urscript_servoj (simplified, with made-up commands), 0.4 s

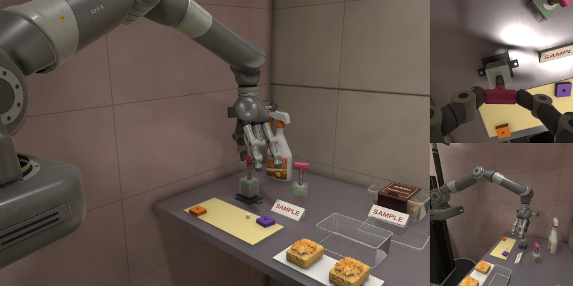R joints -13 61 -28 62 3 75 87, 763 -27 138, -2 -4 -100, -52 -85 5, 35, tips 0 -32 175, 30 99 175, 0 27 177, -30 97 175. Torso joints 771. Camera -133 -489 454, 81 53 -26, 54 -84 -2
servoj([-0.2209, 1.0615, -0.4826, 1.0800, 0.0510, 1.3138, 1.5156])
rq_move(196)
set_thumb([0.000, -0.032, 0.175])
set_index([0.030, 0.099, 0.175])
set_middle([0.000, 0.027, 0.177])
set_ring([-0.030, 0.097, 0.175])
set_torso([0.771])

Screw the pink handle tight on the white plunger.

servoj([-0.2758, 1.1308, -0.6639, 1.0366, 0.2212, 1.4337, 2.2512])
rq_move(221)
set_thumb([0.000, -0.016, 0.170])
set_middle([0.000, 0.003, 0.169])
set_ring([-0.030, 0.095, 0.176])
